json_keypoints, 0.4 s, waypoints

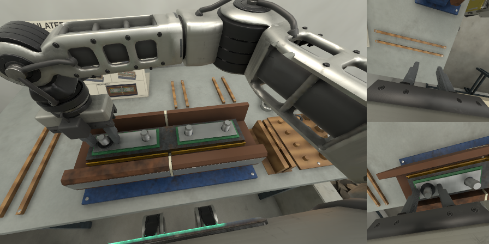R 313 157 145, 0 0 -100, 0 -100 0, 46. L 302 440 231, -1 0 -100, -100 0 1, 44. Base. Head -8 53. Camera 114 -10 443, 60 -8 -79, -14 -99 0
{"right": {"points": [313.5, 157.4, 264.9, 313.0, 190.2, 144.9, 313.1, 124.4, 144.9]}, "left": {"points": [302.2, 440.2, 351.1, 269.4, 440.1, 231.3, 333.6, 440.0, 230.9]}, "base": [0.0, 0.0, 0.000], "head": [-0.140, 0.919]}

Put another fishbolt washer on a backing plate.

{"right": {"points": [312.7, 155.6, 283.7, 312.7, 189.2, 163.8, 313.3, 123.3, 163.5]}, "left": {"points": [302.4, 440.2, 350.9, 270.0, 439.4, 230.9, 334.2, 439.4, 230.8]}, "head": [-0.150, 0.918]}
